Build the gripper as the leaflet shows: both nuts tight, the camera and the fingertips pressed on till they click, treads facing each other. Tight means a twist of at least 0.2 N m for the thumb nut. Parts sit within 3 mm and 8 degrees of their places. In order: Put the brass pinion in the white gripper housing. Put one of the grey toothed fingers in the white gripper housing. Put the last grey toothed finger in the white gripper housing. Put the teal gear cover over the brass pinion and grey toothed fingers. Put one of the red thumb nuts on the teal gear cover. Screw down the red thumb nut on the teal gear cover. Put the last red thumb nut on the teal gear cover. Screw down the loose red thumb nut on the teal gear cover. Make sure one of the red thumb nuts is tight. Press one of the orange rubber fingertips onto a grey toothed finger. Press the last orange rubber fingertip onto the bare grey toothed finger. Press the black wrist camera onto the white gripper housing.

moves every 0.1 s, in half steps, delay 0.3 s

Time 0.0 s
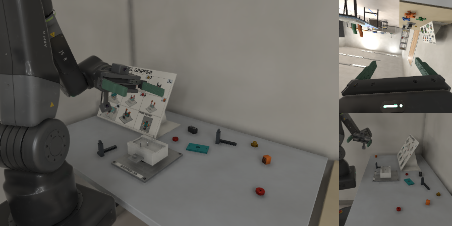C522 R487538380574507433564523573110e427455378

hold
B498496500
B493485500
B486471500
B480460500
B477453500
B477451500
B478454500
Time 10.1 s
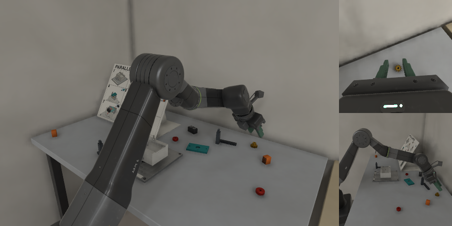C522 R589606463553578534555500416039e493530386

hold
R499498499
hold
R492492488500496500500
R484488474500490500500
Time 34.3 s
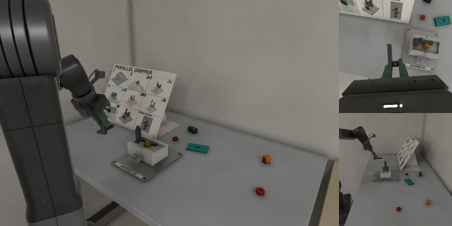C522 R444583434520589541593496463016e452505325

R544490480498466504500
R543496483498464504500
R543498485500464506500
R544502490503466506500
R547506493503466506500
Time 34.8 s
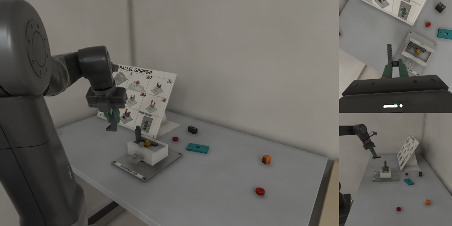C522 R455577428501591542600501496016e452507312

R547510496504464504500
R545514500505464503500
R545516503505464503500
R547518504505464503500
R546520507507466502500
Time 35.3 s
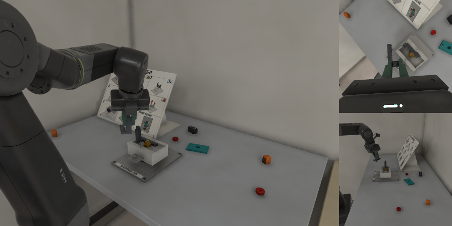C522 R468579425481589541595506530016e446506316

R543522509508466500500
R542524511510466499500
R539528511509468498500
R533530510506472497500
R522526507506480497500
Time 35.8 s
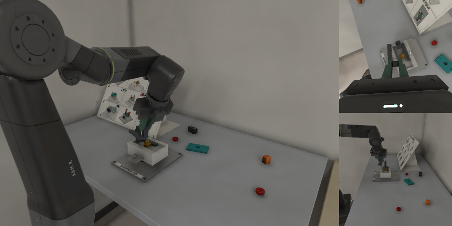C522 R481585426464585538578505563016e450505335

R512522505504488499500
R504512502501494499500
hold
hold
hold
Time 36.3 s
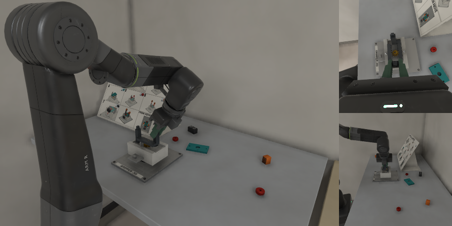C522 R488591429458584535564500577016e456505343

hold
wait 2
R501500499501500501500
hold
hold
R497500500500498500500
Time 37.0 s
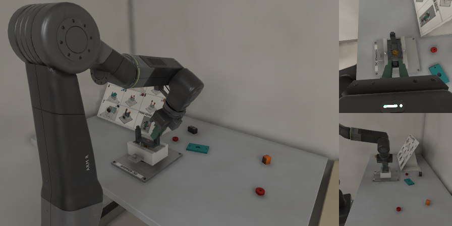C522 R488592429458584534563500578016e456506344

R497504500
R499506499
R499508499
R499508499
R500508500
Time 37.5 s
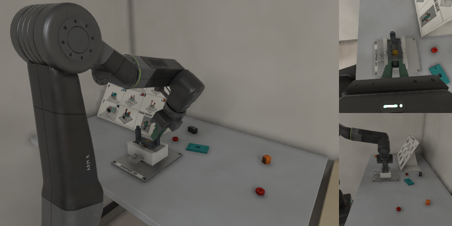C522 R488593429457584534562500578016e457506344

R500508500
R499508499
R499510499
R500508500
R500504500
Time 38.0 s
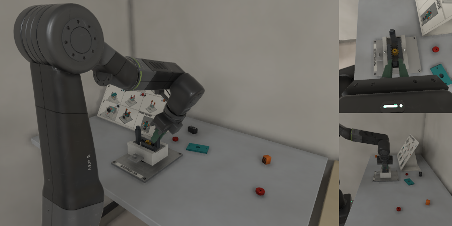C522 R488595429457584534562500578016e457506345

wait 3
R499500499
hold
hold
R499500499500500500514
R499500499500500500508
hold
hold
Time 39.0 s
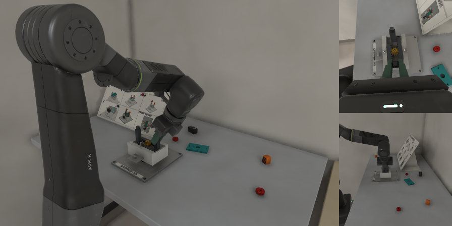C522 R488597429457584534562500578016e458506346

R499500499
hold
hold
hold
hold
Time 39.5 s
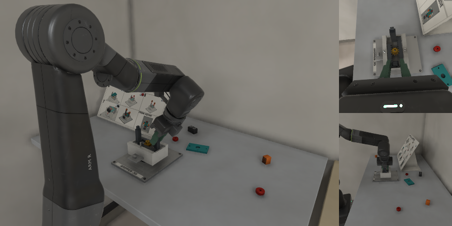C522 R488597429457584534562500578024e458506346

hold
R500472500
R500444500
R507424505500508500500
R515422511500518500500
R530446519500526500500
R540476526501532501500
R544498531501536501500
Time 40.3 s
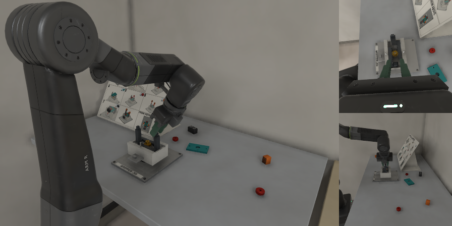C522 R489586429458584535565500576024e455505342

R546508531503538500540
R545514529503538500540
R545518529503538500540
R545522529501536499540
R545526529501536499540
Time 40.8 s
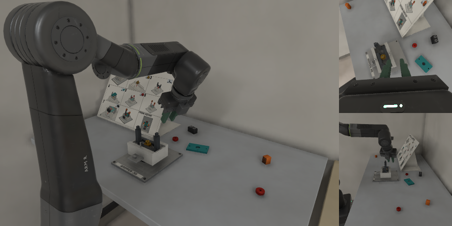C522 R499580436470583547585500553024e456505342

R544528528503538500540
R544532528501538501540
R544534528501536499538
R542538529501536499500
R541542528501538499500
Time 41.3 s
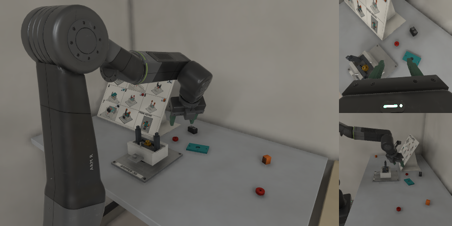C522 R512587445488582556598500520071e459506348

R541548528501536499500
R537554523501534499500
R530556519501530499500
R519548512501522499500
R508538506501514499500
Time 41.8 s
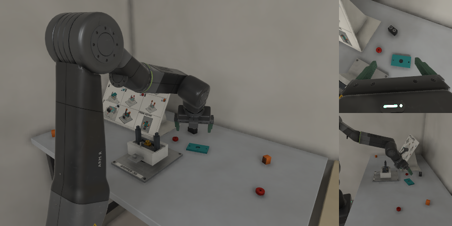C522 R525598453509582557599500485109e464509357

R503520500
R500506497500502500500
hold
hold
hold
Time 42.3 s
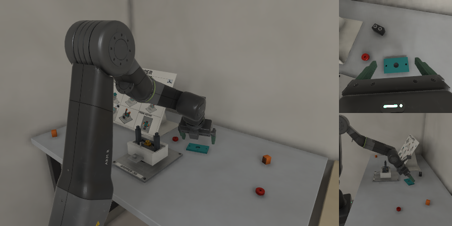C522 R530610456519581555594500467109e467511365

hold
R499496499
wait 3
R499518499
R497536500
R499538501
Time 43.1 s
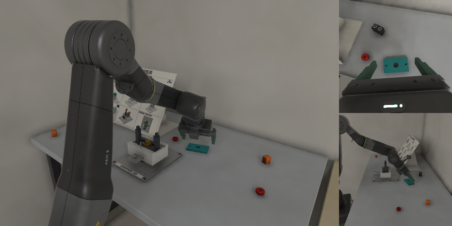C522 R530610456519581555594500467109e467511365

R500530500
R499516499
hold
hold
R499498499500500500462
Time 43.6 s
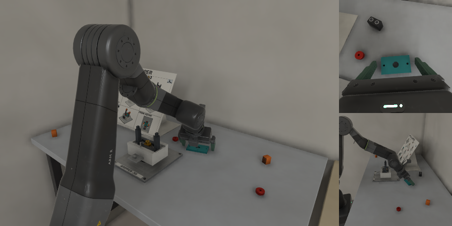C522 R530618456519581555594500467109e469513369

hold
hold
hold
hold
hold
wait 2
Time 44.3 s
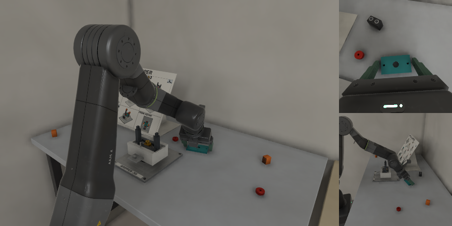C522 R529618456519581555594500467084e469513369

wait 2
R496474498500494500500
R489450499500486500500
R472432501500478500500
R456424505500470500500
R446426503500466500500
R443436500501466501500
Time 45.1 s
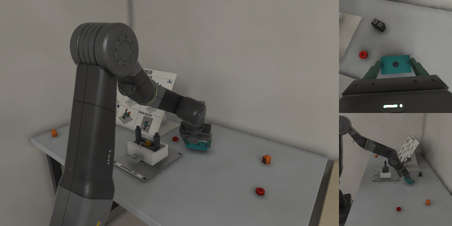C522 R528613456516581556596500472083e468512366

R442444498501466501500
R441450494500466500500
R442456490500466500500
R443462484500466500500
R443464481501464501500
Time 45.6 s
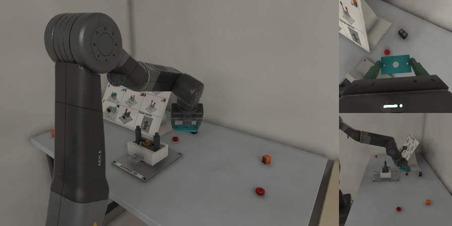C522 R514595457499581558600500502083e462508356

R443468476501464501500
R445476471499466501500
R447482467499466501500
R451488463500466500500
R454496461500466500500
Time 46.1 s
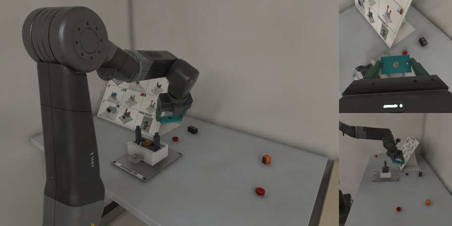C522 R498584453480581555594500535083e458506349

R456506456499466501500
R460520455499466501500
R468538461500470500500
R476550470500474500500
R485546481500482500500
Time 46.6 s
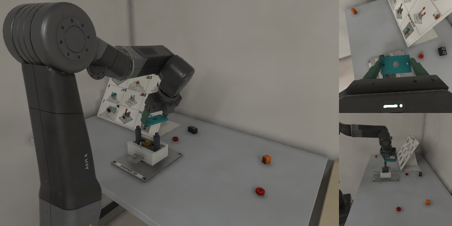C522 R485582442463581545577500563083e455505343

R495534491500490500500
R499518496
hold
R500498500
hold
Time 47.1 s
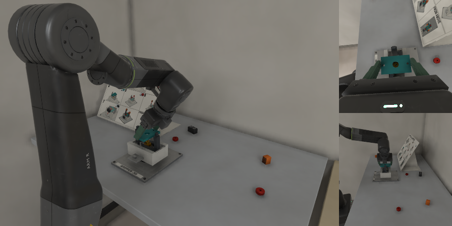C522 R479594436454581537562500578083e456506346

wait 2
R499500499
R499504499
R499506499
R500508500499500501500
R500510500
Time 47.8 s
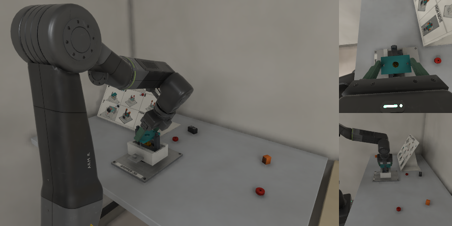C522 R479594436454581537562500578083e456506346

R500510500
R499510499
R499510499
R499508499
R499508499
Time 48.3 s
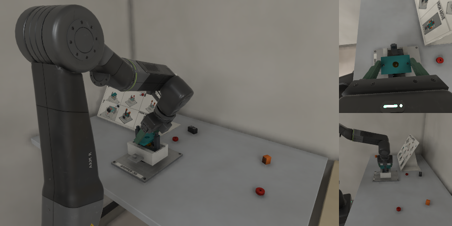C522 R479597436454581536562501578083e457506347

R501510499
R501510499
R500506500
hold
R499500499
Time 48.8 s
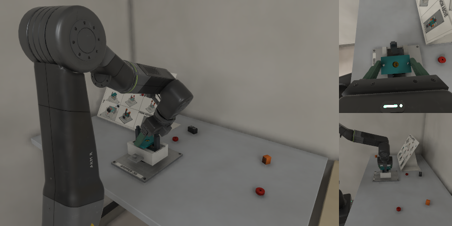C522 R479600436454581536562501578083e458506349

hold
hold
R500500500500500500514
R500500500500500500507
hold
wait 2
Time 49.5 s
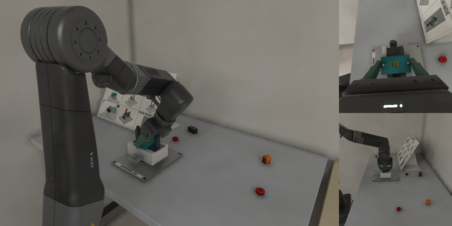C522 R479601436454581536562501578083e458506349

R499498499
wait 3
R501472501
R505446506499502496500
R521440527491506487500
R540448553481510479460
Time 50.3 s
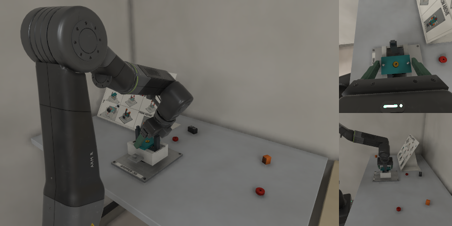C522 R479600436454581536562501578090e457506348

R550472571479514476500
R554496575477514475500
R557516575477514475500
R555530574477516475500
R553544571476516476500
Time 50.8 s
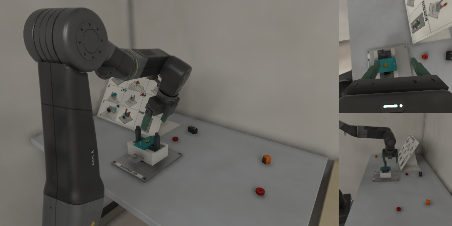C522 R487588446468590529568501573078e458507354

R550556568477514477500
R541568555481510482500
R528572537485508486500
R516560518489506491500
R507542507495504494500
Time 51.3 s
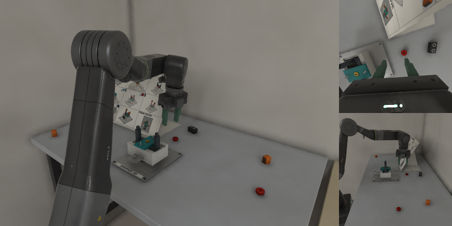C522 R503599468494600507578500562050e466520386

R503520500
hold
hold
R499498499
R499502499
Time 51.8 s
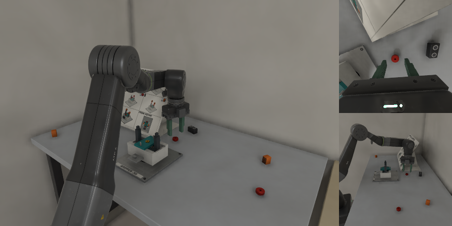C522 R507611472500600500581500559050e467525393

R499516499
R499532496
R499534496
R499524499
R499512499
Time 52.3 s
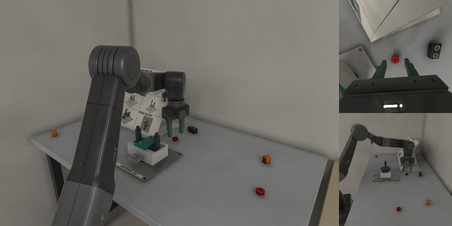C522 R507614472500600500581500559050e467525393

hold
hold
R501498499500500500463
hold
hold
hold
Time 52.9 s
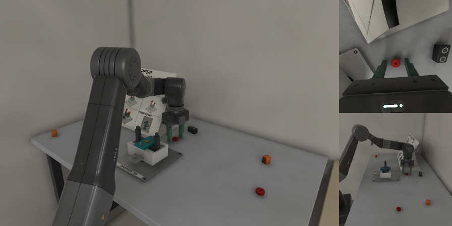C522 R506619472500600500581500559050e467526395

hold
hold
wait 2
R495476494500506500500
R491454487500514500500
R484440474500524500500
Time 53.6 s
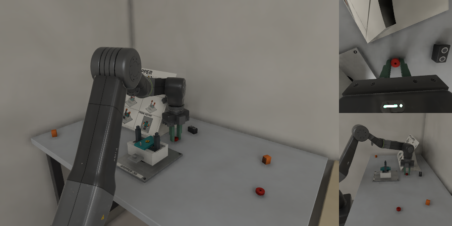C522 R507619472500600500581500559025e467527395

R476438465500530500500
R470442457500532500500
R470452454500534500500
R471458453499534501500
R470462454499532501500
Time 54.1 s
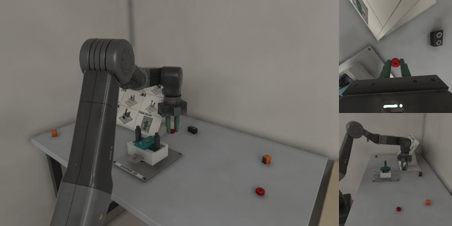C522 R502606466500600500591499542025e464521387

R470468454500532500500
R469472453500534500500
R469476453500534500500
R470482454500532500500
R473490457500530500500
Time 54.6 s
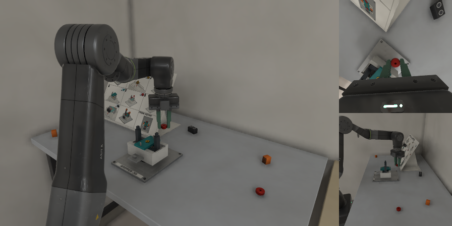C522 R493595452500600500600500507025e458512370

R475498463500526500500
R482508473499518501500
R489516485499512501500
R496512493
hold
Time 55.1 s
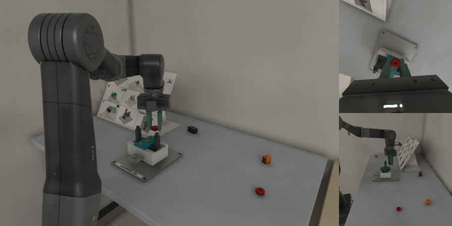C522 R486593442501600500598499482025e454508360

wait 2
R500500500
R500504500503500500500
R501506499
R500506497
R499508499
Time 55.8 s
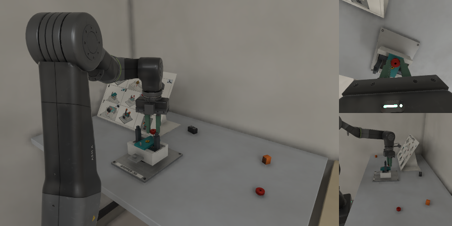C522 R485595441500600500598500479025e454508359

R499510499
R500508497
R501508499
R500506500
hold
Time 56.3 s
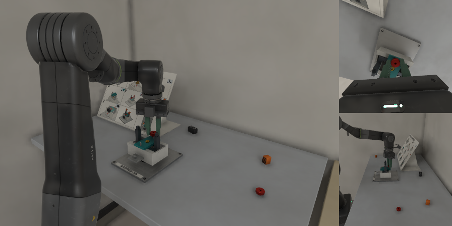C522 R485598441500600501598500479025e454508359

hold
R499500499500546500500
R499500499500592500500
R500500500501606501500
R500500500501608501500
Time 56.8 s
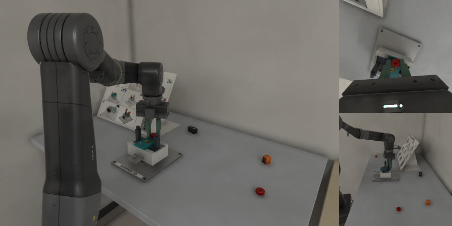C522 R486599441500600501598500479025e454508360

R501500499500608500500
R501500499501606501500
R501500499501606501500
R501500499501608501500
R500500497501608501500
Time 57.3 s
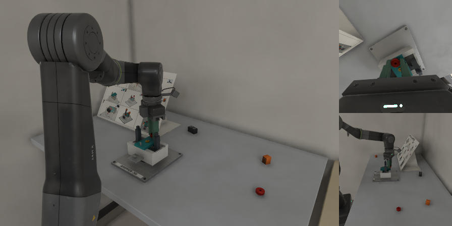C522 R485599441500600500538500407025e454508360

R500500497501606501500
R500500497500606500500
R500500497500608500500
R500500497500608500500
R500500497500600500514
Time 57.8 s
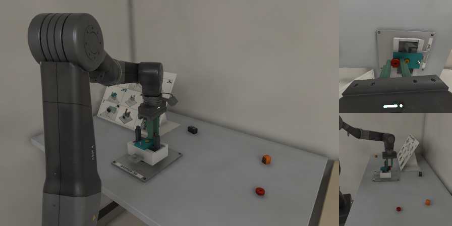C522 R485599441500600501440500420025e454508360

R500500497500562500508
hold
hold
hold
hold
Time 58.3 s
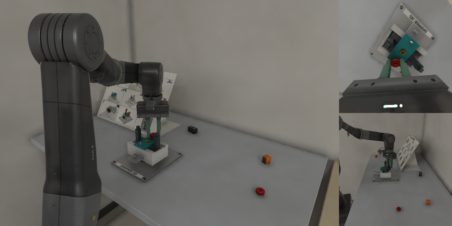C522 R486599442500600500400500496025e454508360

hold
hold
R499498499500454500500
R499498499500408500500
R500498497500394500500
R501500499500392500500
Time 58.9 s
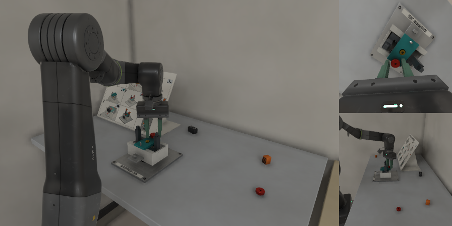C522 R485599441500600500402500482033e454508360

R500500500500392500500
R499498499500392500500
R499498499500390500500
R500500497500392500500
R501500499500392500500
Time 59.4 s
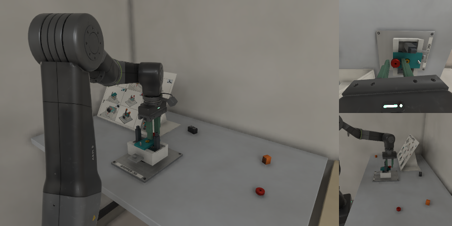C522 R485599441500600500456500410033e454508360

R500498500500392500500
R499498499500392500500
R499500499500392500500
R500500497501392499500
R501498499501392499500
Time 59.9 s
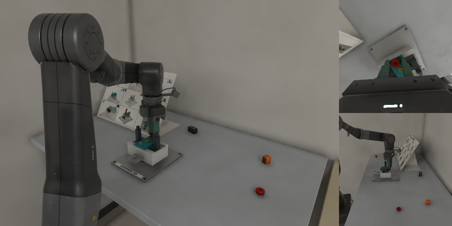C522 R485599441500600500555500417033e454508360

R499498499500392500500
R499500499500392500500
R501500499500390500500
R501498499501392499500
R499498499501392499500
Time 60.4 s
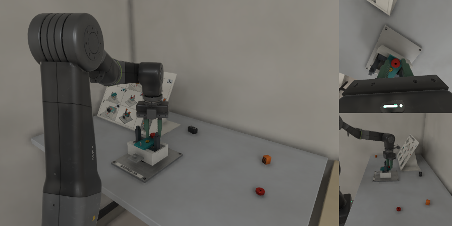C522 R485599441500600501599500516033e454508360

R499498499499392499500
R500500500499392499500
R500500500501392499500
R500498497501392499500
R500498497500392500500
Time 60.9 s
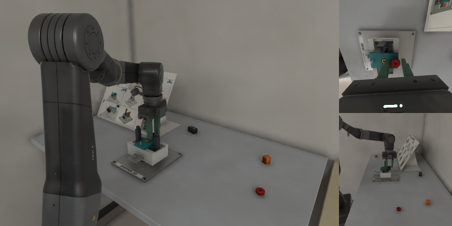C522 R485599441500600500545500589033e454508360

R499500499500392500500
R499500499500392500500
R500498497500392500500
R501498499500398500500
R500498500501438499500
